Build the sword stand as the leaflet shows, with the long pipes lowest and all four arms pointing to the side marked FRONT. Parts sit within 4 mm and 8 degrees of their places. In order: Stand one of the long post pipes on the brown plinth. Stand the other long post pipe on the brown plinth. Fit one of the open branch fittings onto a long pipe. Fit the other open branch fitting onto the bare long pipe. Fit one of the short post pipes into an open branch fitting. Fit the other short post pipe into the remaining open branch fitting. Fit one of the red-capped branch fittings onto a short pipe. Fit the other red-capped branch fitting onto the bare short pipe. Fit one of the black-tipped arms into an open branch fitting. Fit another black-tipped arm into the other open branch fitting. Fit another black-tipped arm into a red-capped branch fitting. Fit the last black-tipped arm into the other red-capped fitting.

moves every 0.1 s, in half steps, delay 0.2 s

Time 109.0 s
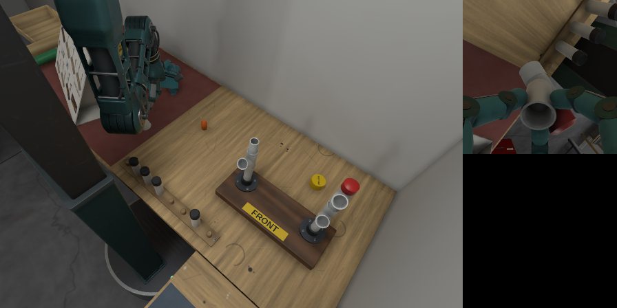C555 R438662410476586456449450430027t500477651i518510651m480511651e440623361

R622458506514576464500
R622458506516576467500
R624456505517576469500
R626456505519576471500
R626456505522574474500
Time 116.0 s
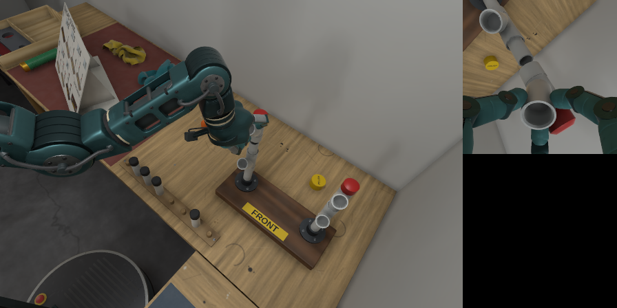C555 R516623354546571554519433572027t500477652i518510651m480511652e435593315

R496524505i480489488m521486488
R497526503501502498500i480489488m521486488
R497524501i480489488m521486488
R498526499i480489488m520486488
R500524500i480489488m520486488
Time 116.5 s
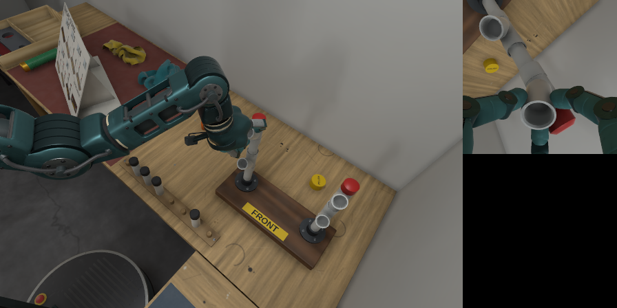C555 R516628355547570554519432571027t500477652i518510651m480511652e433595315

R500524500i480489488m520486488
R500518500i480489488m520485488
Ri479489488m520485488
R500504500m520485488
Rm520485488
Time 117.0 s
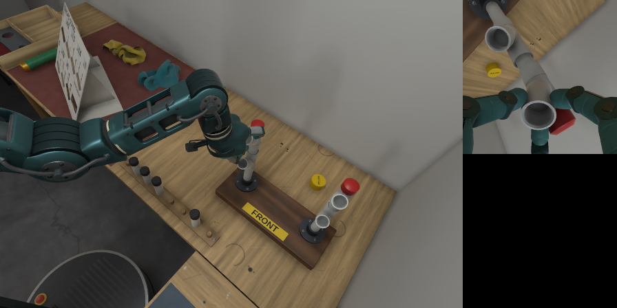C555 R516634355547570554519432571027t500477652i518510651m480511651e432597315

Rm520485488
Rm520485488
Rt500509497i489494495m511492495
Rt500499500i499500500m501500500
Ri501500500m499500500
Rt500499500i501501500m499501500
Rt500498500i501501500m499501500
Rt500497500i502501500m498501500
Rt500492500i509505500m493504500
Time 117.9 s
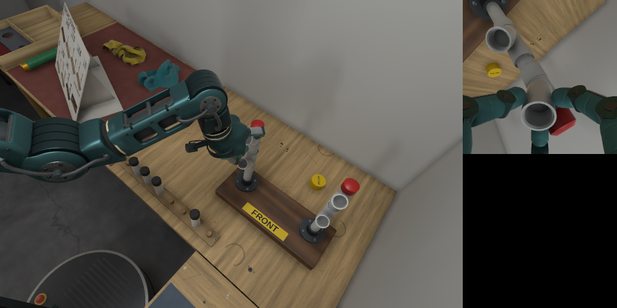C555 R516634355547570554519432571032t500475652i520511652m478513652e432597315

Rm492505500
Rm495503500
hold
R496492494
R486478485
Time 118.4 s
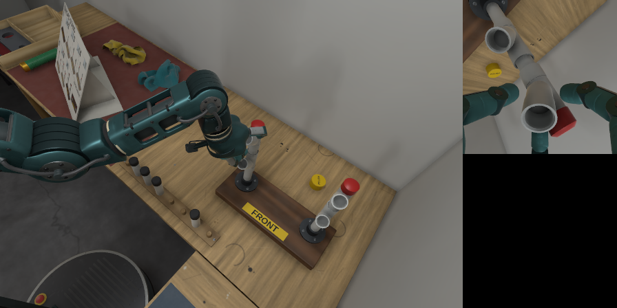C555 R516634355547570554519432571049t500467652i528516652m471517652e432597315

R469472472506502502500
R450476461514510503500
R428498458526520509500
R408530466540528518500
R399556473549534530500
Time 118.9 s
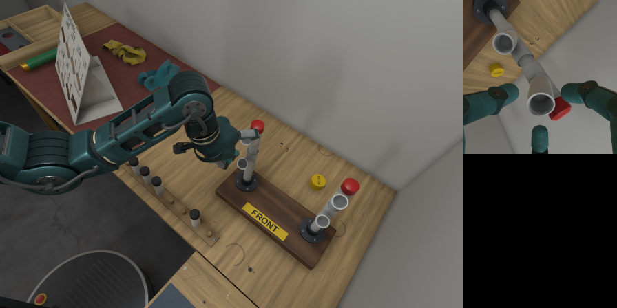C555 R508629349549567556524428566050t500467652i529516652m471517652e428602311

R398570481550536539500
R403574485547538546500
R407576488545538552500
R410572490540538556500
R413570493536536561500
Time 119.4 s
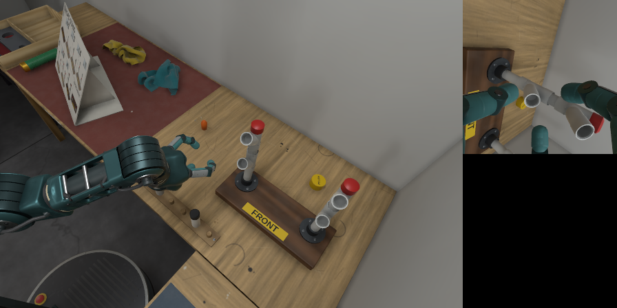C555 R483644343549557566562424520050t500467652i529516652m471517652e406617299

R417568494533536564500
R421568496527534567500
R427572502521530567500
R436576514515524565500
R454568522509518552500
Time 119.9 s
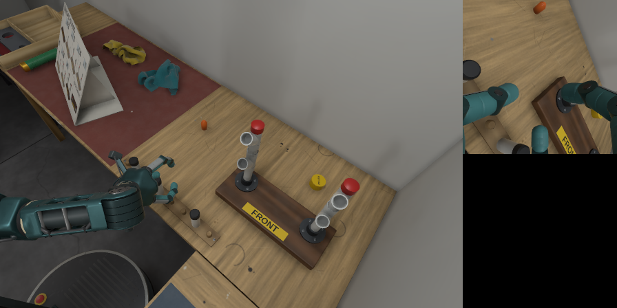C555 R461663342538563568592469477050t500467652i529516652m471517652e390623294

R480552527504508531500
R498532523502502511500
R502514511
hold
hold
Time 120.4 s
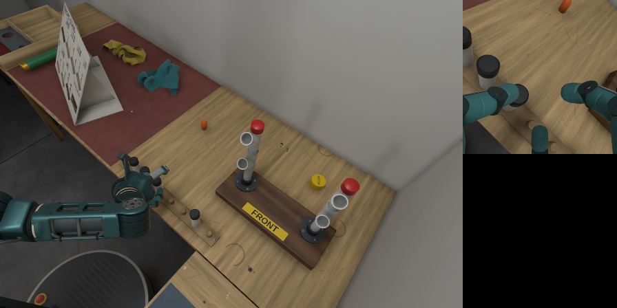C555 R453676347524568569594501466050t500467652i529516652m471517652e392622295

hold
hold
Rt500485500i493496502m507496502
hold
Rt500488500i493496502m507496502
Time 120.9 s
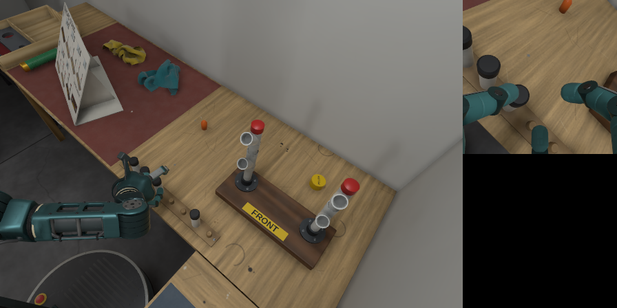C555 R453676347525568569594500466050t500466652i528516652m471517652e392622295

R500500500i493496501m508496501
Ri491495500m509495500
Ri490494498m510494498
Ri489494497m511494497
Ri490494497m510494497
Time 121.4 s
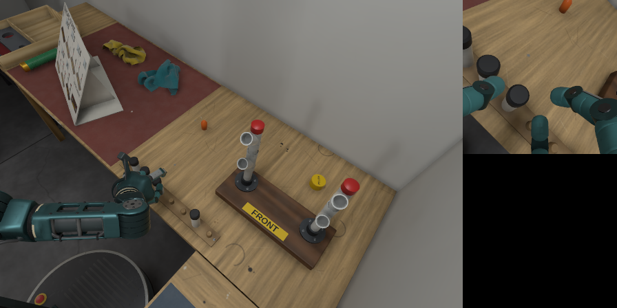C555 R453676347525568569594500466042t500452652i517510655m483510655e392622295

hold
hold
hold
R502520507
R504540512498500499500
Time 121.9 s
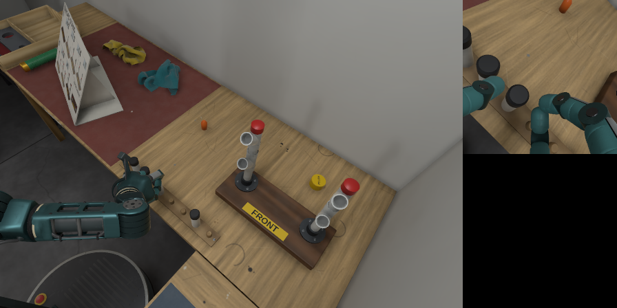C555 R453676347525568569594500466026t500452652i507504652m493504652e392622295

R506552513
R507554511
R503550510
R502544507
R498538506
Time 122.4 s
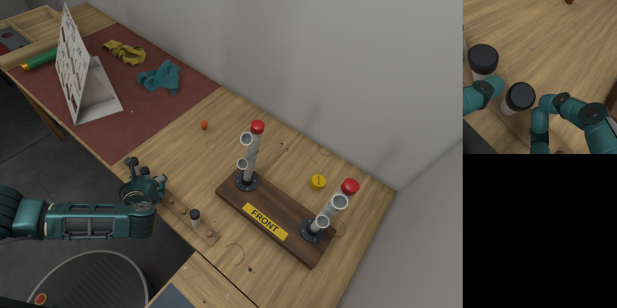C555 R454687350525568569594500466026t500452652i507504652m493504652e396621296

R494532506
R494518504
hold
R500500500
hold
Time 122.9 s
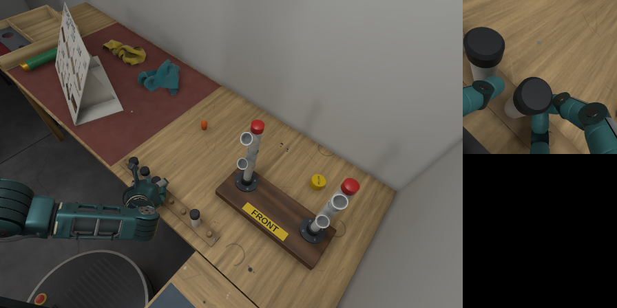C555 R454695351525568569594500466026t500452652i507504652m493504652e401619297

Rt500511500
Rt500515501
Rt500515501
Rt500515500
Rt500516499
R500500500500502500500t500518497i497498498m504498497
Rt500521495i495497497m506496496
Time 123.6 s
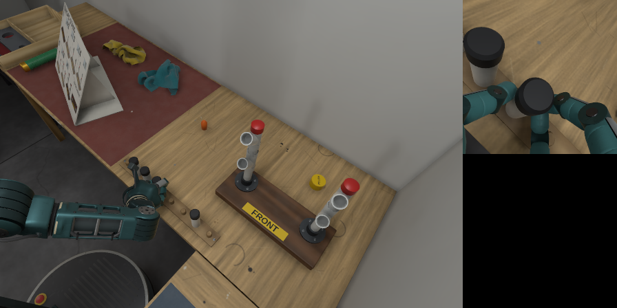C555 R454695351525568569594500466018t500465654i507504652m492504652e401619297

Rt500525491i494496496m509495495
Rt500527490i492495495m511494494
Rt500527489i491495493m513493492
Ri490494493m514492492
hold
hold
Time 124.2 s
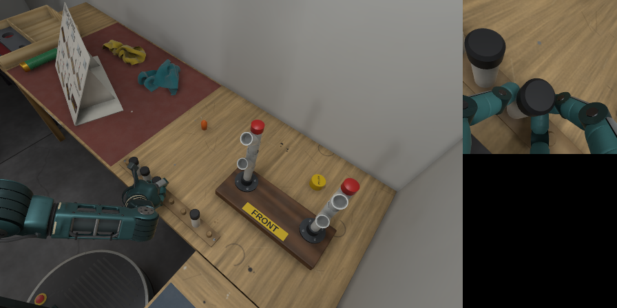C555 R453695351525568569594500466016t500468655i507504652m492505652e401619297

R502482501
R503460499
R507438498
R513424494500506500500
R529408485500516500500t500515494i497498499m504498498
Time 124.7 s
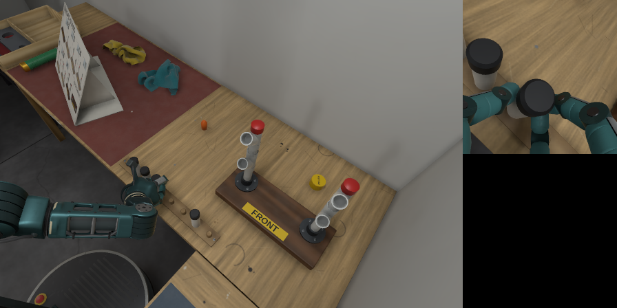C555 R454690351525569568594500465016t500468655i507504651m492504652e398620297

R547396474498526499500t500521491i496498499m505497497
R565396466501536498500t500525490i495497499m507496496
R577402461503544499500t500527489i492496497m509495494
R585410456506548500500i491495495m512493492
R591412453508550501500t500527488i489494493m514492491
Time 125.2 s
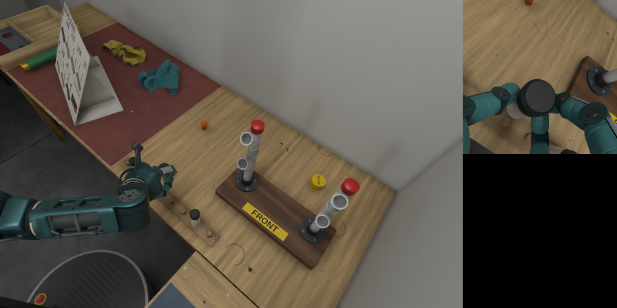C555 R465665345539569561584499446017t500468655i508504653m492505653e392622295

R593416452512552502500
R593418452515554501500
R594420450516554502500
R592422449521554501500
R594420450523554500500
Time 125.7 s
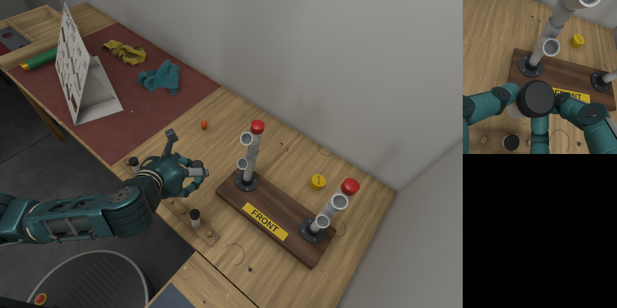C555 R490643332562565544552507415016t500468654i507504652m492505652e397621293

R594422450526554498500
R594422448529552497500
R594422448530552498500
R594422448531550496500
R594422448532548492500
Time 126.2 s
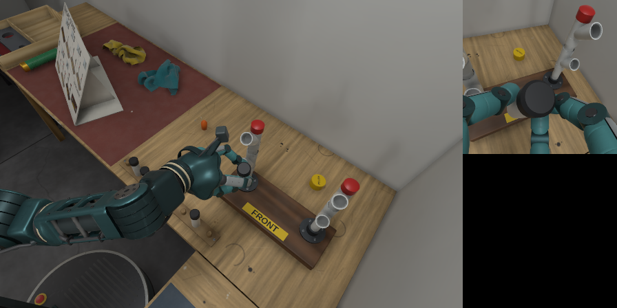C555 R514623319578558524508529405016t500468654i507504652m492505652e407617291

R592422448535548491500
R592422449535546491500
R591424451534542488500
R584428453532540488500
R566444464525532490500
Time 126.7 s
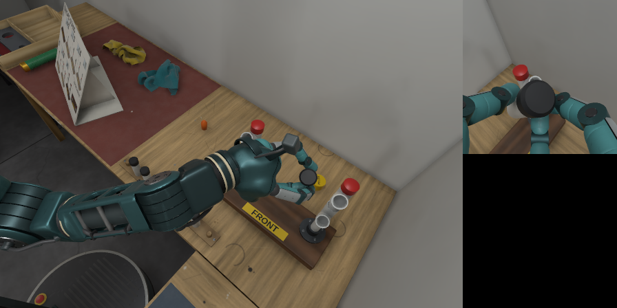C555 R539602304587549505473557422016t500468654i507504652m492505652e421609291

R545460475518522491500
R523480489
R508492496503504499500
hold
R497502501
